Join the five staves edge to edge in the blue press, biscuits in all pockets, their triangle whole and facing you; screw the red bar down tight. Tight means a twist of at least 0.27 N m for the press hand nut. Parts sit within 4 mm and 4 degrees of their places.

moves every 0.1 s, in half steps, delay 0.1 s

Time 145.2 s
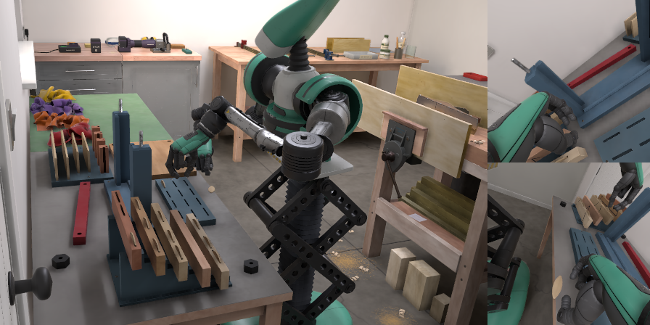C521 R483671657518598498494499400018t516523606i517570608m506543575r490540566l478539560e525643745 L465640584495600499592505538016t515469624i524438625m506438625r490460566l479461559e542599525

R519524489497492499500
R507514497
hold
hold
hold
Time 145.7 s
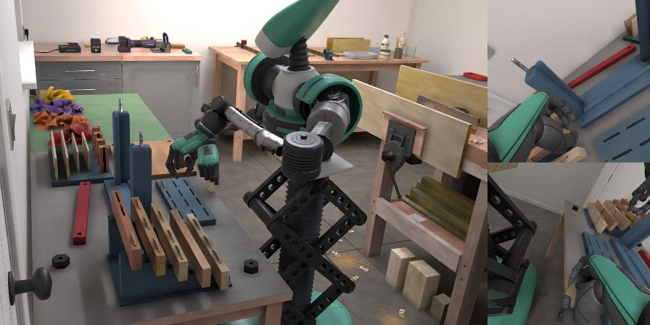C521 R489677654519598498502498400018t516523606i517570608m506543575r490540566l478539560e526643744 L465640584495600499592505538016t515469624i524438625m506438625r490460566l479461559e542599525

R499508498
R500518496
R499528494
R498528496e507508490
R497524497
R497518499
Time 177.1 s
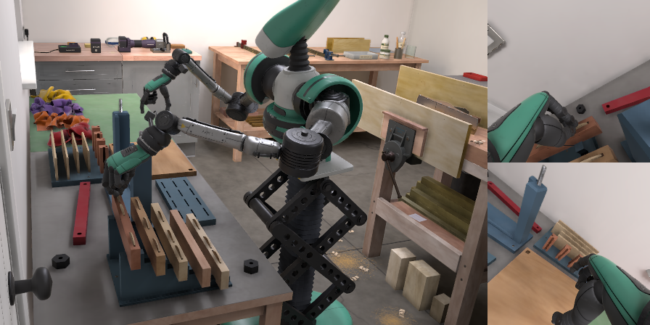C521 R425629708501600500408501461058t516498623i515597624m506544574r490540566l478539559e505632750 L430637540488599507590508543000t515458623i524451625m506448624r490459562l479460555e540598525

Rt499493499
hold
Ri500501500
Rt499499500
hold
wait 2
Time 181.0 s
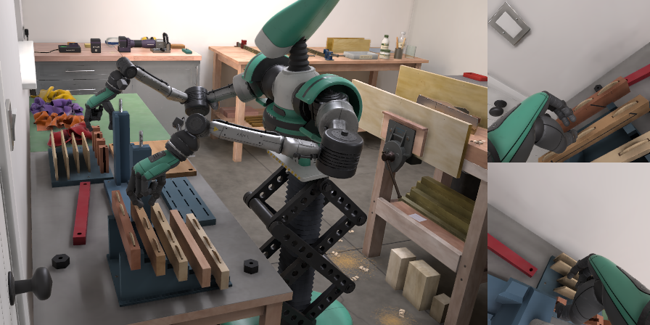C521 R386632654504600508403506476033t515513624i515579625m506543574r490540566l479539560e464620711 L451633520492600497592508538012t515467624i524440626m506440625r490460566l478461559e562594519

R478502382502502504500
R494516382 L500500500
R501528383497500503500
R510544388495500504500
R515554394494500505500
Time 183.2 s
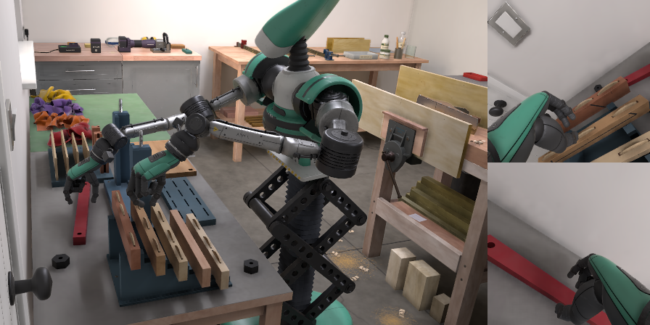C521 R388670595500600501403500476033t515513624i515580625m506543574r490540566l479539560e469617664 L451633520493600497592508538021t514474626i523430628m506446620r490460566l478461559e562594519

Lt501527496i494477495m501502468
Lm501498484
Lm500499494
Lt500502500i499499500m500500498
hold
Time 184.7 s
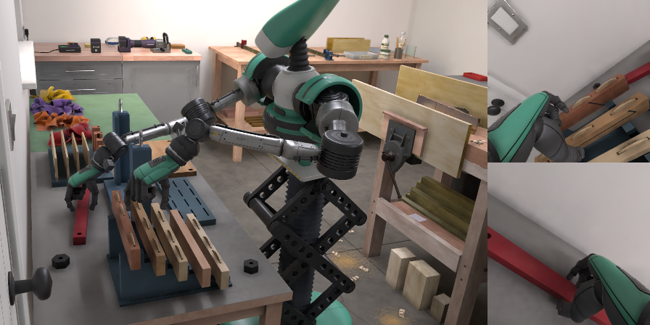C521 R387677596500600499403499477025t515519624i515575625m506543574r490540566l479539560e470619664 L451637520493600497592508538043t515494624i515416625m506456574r490460566l478461559e562595519

Rt500503500i500495500 L500520500t500490500i500512500
Rt500503500i500495500 L500520500t500491500i500505500
Rt499504500i499495500 L501520502t500493500i500504500
Rt500501500i500495500 L501518502t501493498i501510498m500500499r500500499
Rt501513497i502486496m500500499r500500499l500500499 L500516500t501500500i500502500m500500501r499500500
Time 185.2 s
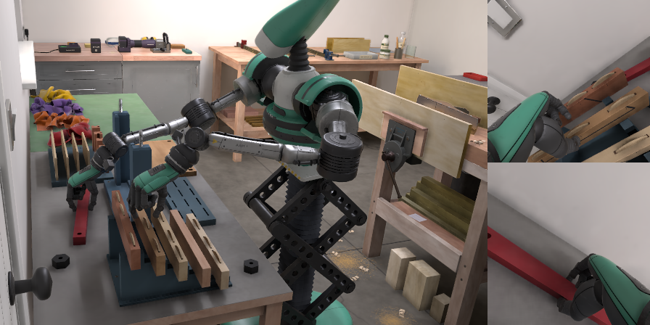C521 R387677596500600499403499477018t515523624i515568626m506543574r490540566l479539560e470619664 L451642520493600497592508538019t515477624i515429625m506457574r490460566l478461559e562597519

Rt503529491i505472489m500500497r500500497l501500497 L500514500t500495499i500505499m500499500
Rt505541483i507463481m500500497 L500514500t501482496i502515496m500500498r500500498l501500498
Rt504540483m500500497r500500497l501501497 L501514502t500499500i500501500m500500499r501500500l501500500
R502494499t504541482i505462480m500500497r500500497l501500497 L502514499t500506502i499492502m500500501r500500501l500500501
R500486500m500500497r500500497l500500498 L502516499499500498500t499512503
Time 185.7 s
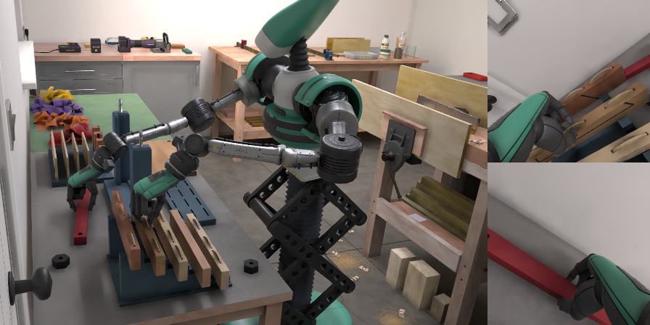C521 R387678596500600499403499477015t515525624i516565625m506543571r490540563l479539557e470619664 L451645520492600497592508538000t515465622i517443623m506456573r490460565l479461558e562598519

R500476500m500500497r500500497l500500498 L502522499t499513503e500500500
R497472499 L502526499t499514502e500500500
R499472498m500500497r500501497l500501498 L502530499t500514502
R498482496 L503532497t501513503
R498492496m500500497l500501498 Lt501510503
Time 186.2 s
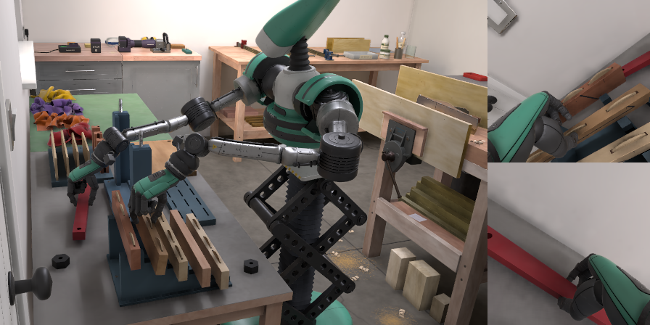C521 R388672596499600499403499477015t515525624i515566625m507544566r490540558l479540553e469619666 L451646520493600497592508538018t514476624i515431626m506456574r490460566l478461560e562597519

Rm500501498r499501499 L500528496
Lt501497500
Lt502491500
Rm500501499r500501499l500501499 Lt502487499
Lt502484499
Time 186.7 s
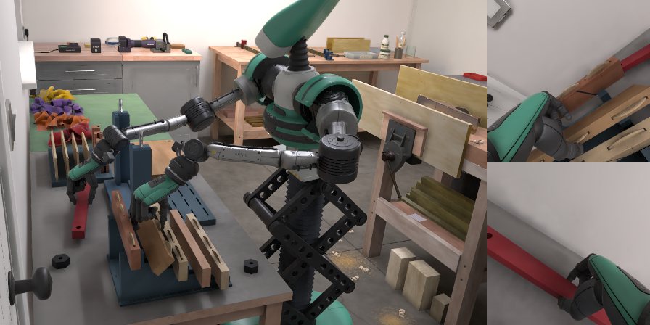C521 R387672596499600499403499477015t515525624i515566625m507544563r490541557l478541551e469619666 L452649520494600497592507538031t515490626i515431626m506456574r490460566l478461560e562598519

Lt502483498
Lt502481498
Lt502480497
Lt502479497
Lt502478496
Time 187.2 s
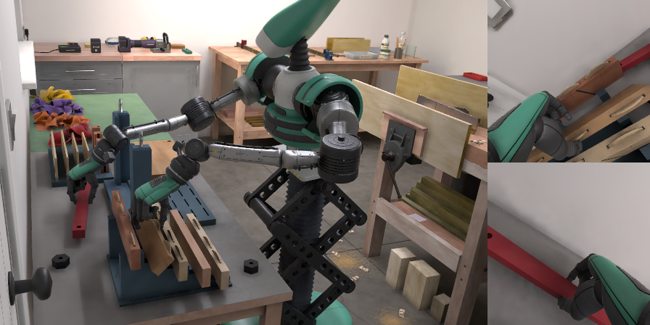C521 R388672596499600499403499477015t515525624i515566625m507545563r490542556l478542551e469619666 L452649520494600497592507538026t515484625i515431626m506456574r490460566l478461560e562598519

Lt502477496
Lt502476496
Lt503475495
Lt503475495
Lt503475495
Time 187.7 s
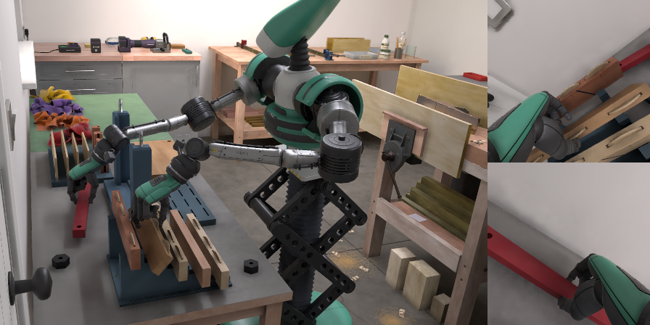C521 R388671596499600499403499477015t515525624i515566625m507545563r490542556l478542551e469619666 L452648521494600497592507538022t514481625i515431626m506456574r490460566l478461560e562598519

Lt503475494
hold
Lt504478494
Lt501499500
Lt500505502i500504499
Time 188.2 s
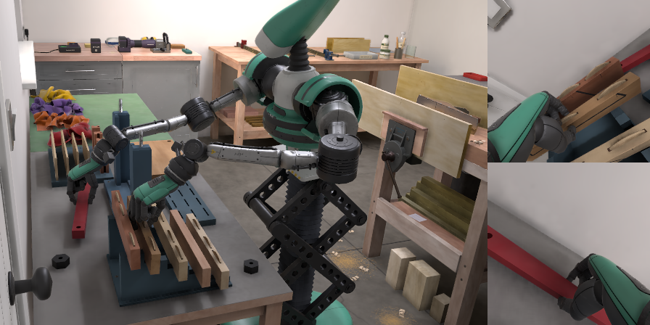C521 R387672596500600499403499477015t515525624i515566625m507545563r490542556l478542551e469619666 L451649520493600497592507538002t517459620i515428626m506456574r490460566l478461560e561598520

Lt500508503i500505499
Lt499509503
Lt499509502i500503500
Lt499508501i500501500
L500498500t499503500i500501500
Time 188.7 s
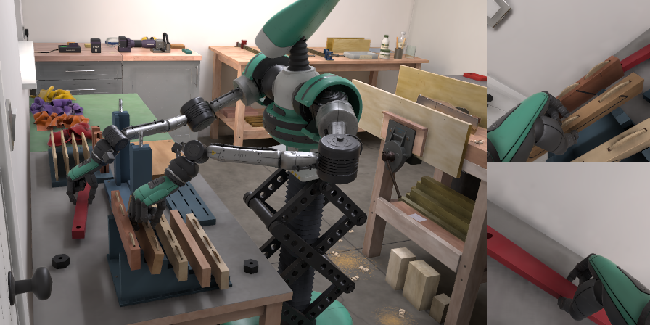C521 R387672596500600499403499477015t515525624i515566625m507545563r490542556l478542551e469619666 L451650520493600497592507538010t516470624i515432625m506456574r490460566l478461560e562598520

L498498496
Lt500498500i500504500
L498498496t500500501
L499498498t500501500i500504500
Li500504500
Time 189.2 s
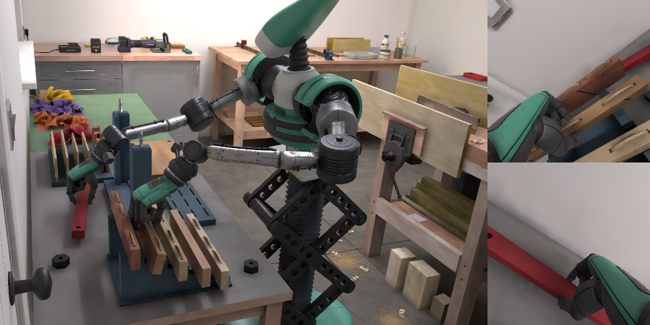C521 R387672596500600499403499477015t515525624i515566625m507545563r490542556l478542551e469619666 L451649519493600497592507538013t515473624i515435625m506456574r490460566l478461560e561598520

Li500504500
Li500505500
Li501505500
Li501505500
Li500501500
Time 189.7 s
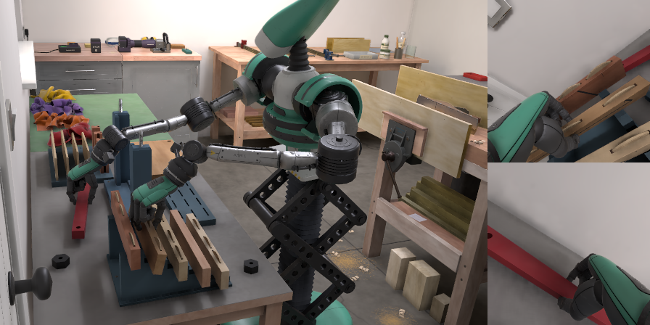C521 R387672596500600499403499477015t515525624i515566625m507545563r490542556l478542551e469619666 L451649519493600497592507538012t515475624i516441626m506456574r490460566l478461560e561598520

Lt501484496i502513495m500500499r500500499l501500499
Lt503468489i505527486m500500497r500500497l501500497
Lt505458481i508536477
Lt505460482m500500497r500500497l501500497
Lt505460481i508536477m500500497r500500497
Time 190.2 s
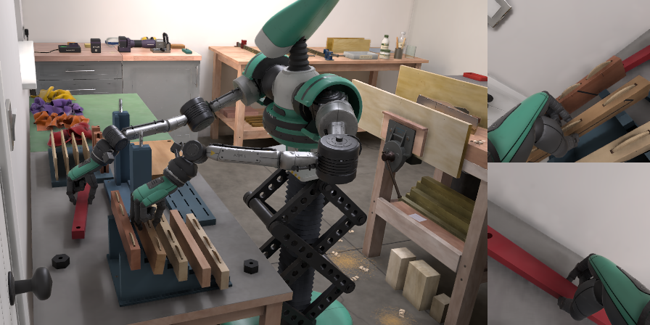C521 R387672596500600499403499477015t515525624i515566625m507545563r490542556l478542551e469619666 L451649519493600497592507538008t515473624i516444625m506456572r490460564l479461557e561598520

Lm500500497l501500498
Lm500500497r500500497l500500498
hold
R500496500 Lt505461482m500500497r500499497l500500498
R503484497
R507466490502500499500 L500494500m500500497r500499498l500499498
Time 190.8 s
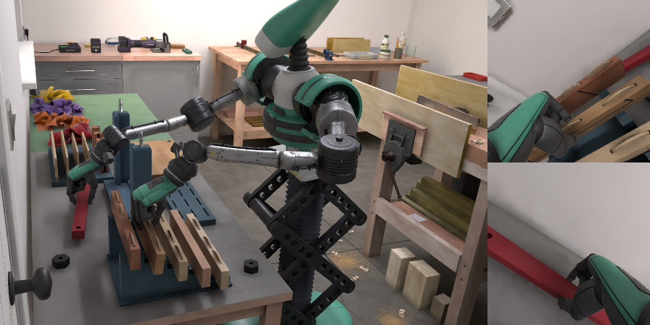C521 R387672596500600499403499477015t515525624i515566625m507545563r490542556l478542551e469619666 L451649519493600497592507538007t515472624i516444625m506456567r490460559l479461554e561598520

R510436484506502499500 L501482502
R513412485508504498500 L503466501m500499498r500499499l500499499
R512392497508504498500 L508448503
R508388516508502498500 L519436507502500499500
R500394542506502499500 L542438520504502498500m500500499r500499499l500499499
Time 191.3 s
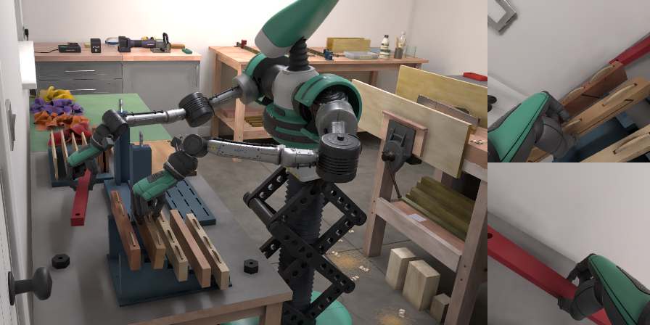C521 R390653594500600504402501479015t516525624i515566625m507545563r490542556l478542551e466612664 L451643519493600497592507538008t515472624i516444625m506455564r490458557l478459552e563596519

R491406566e471482551 L567454535505502496500
R485422586 L581474555505500496500
R479434598 L580488573504500494500
R474450607500498500500 L564500591504498494500
R471458608498498501500 L542504604504496494500
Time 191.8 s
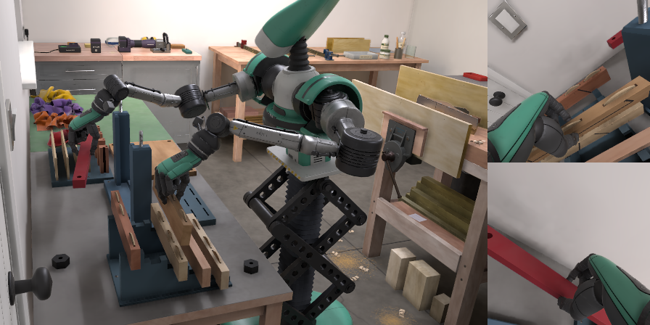C521 R387633612500600506402502480015t516525624i515566625m507545563r490542556l478542551e460610680 L468635531496600500592503538008t515472624i516444625m506455563r490458556l478458551e576592519

R470466611497498499500 L514506615502496495500
R468470612497498499500 L495506617500496496500e431510499
R468474612497498499500 L479504616498496496500e404512502
R468476612496498502500 L471504613497494497500e390514509
R468476612496498502500 L465508611497494497500e378524521
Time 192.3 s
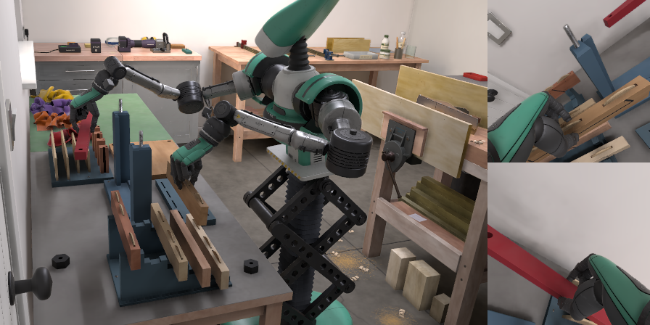C521 R380626637500600504402501478015t516525624i515566625m507545563r490542556l478542551e459611695 L470636556499600500591501541008t515472624i516444625m506455563r490458556l478458551e565594519

R466474613 L460508609e378520532
R468476612497498499500 L459516607497496499500e381518542
R467476610496498500500 L458520605e386518553
R467474610 L459526603498496501500e395520559
R467474610498500501500 L461532602e407522565
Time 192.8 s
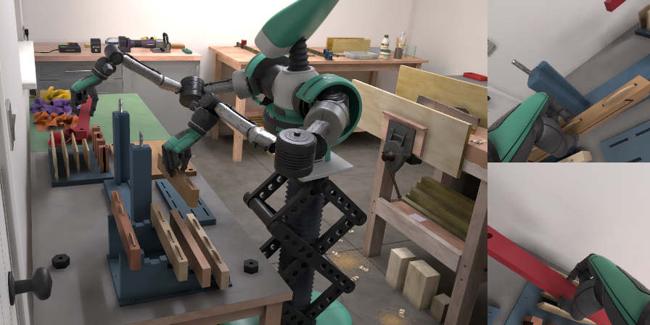C521 R372621665499600501403500476015t516525624i515566625m507545563r490542556l478542551e460610710 L460639583500600497589501545008t515472624i516444625m506455563r490458556l478458551e535599528

R467470610498500501500 L461542597e419526568
R466468608 L463552592e431528570
R468468607498500501500 L462562584501502502500e444532565
R467464606 L454566572503504503500e454532563
R469462600 L445560548503504503500e468526550
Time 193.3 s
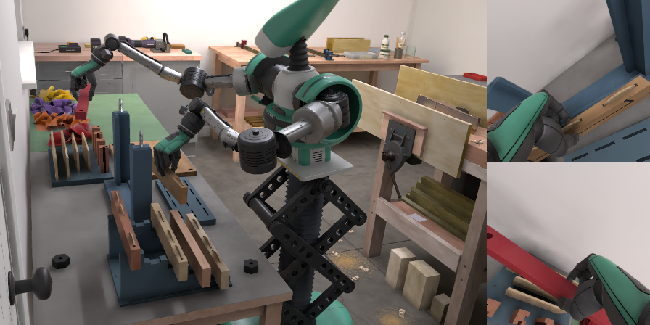C521 R363615692499600499403499476015t516525624i515565625m507545563r490542556l478542551e460602717 L450651607500600497589502546008t515472624i516444625m506455563r490458556l478458551e515605545

R470464589500500500500 L437546520503504503500e476516540
R478470567 L443526500
R487476543 L457510489
R496486520 L479500488
L492496493
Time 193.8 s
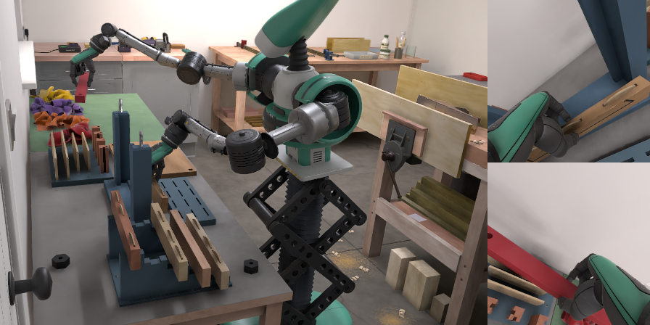C521 R357608712500600498403499476015t516525624i515565625m507545563r490542556l478542551e458588716 L436662613499600499590501544008t515472624i516444625m506455563r490458556l478458551e509609554

R502496499
hold
hold
Rt503540482i507462481r500501500
hold
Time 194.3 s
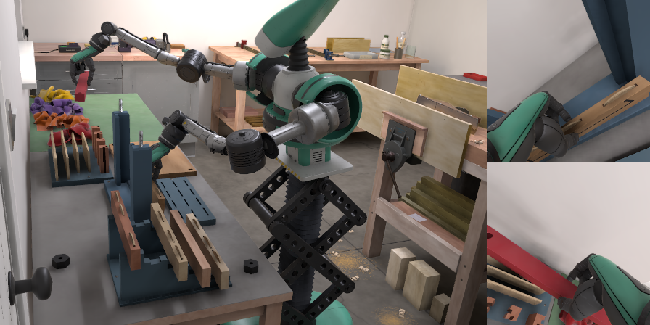C521 R356607713499600499403499476015t516525624i515565625m507545563r490542556l478542551e458587715 L435661612498600499590502543008t515472624i516444625m506455563r490458556l478458551e510609554

R502494499 L504496498
hold
hold
hold
L497498499505498491500
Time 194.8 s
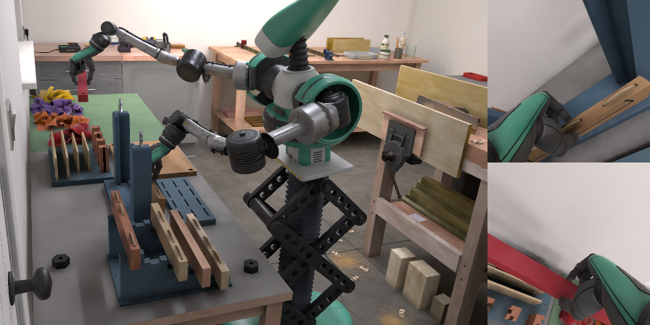C521 R356607713499600499403499476015t513525624i516566625m507545563r490543556l478542551e458587715 L435661612498600499590502543008t515472624i516444625m506455563r490458556l478458551e510609554

L489500496509498485500
Rt507540482 L481500493507498486500
L476500491
L474498492
R504494500 L475500494
